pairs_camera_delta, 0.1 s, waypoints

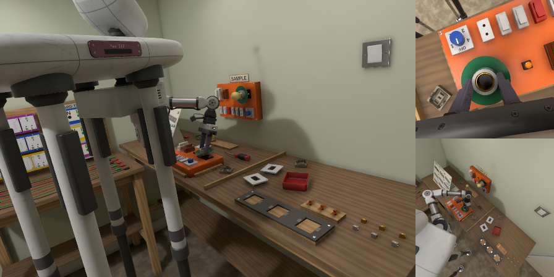R -17 45 1256, -19 98 10, -46 -18 87, 44. Base. Camera 465, -13 -96 -26

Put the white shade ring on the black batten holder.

position x=-1 y=+2 z=+1 rotation rx=+0.1 ry=+0.0 rz=-0.1 grip=+9 | base forward=+0 left=+0 turn_left=+0.0
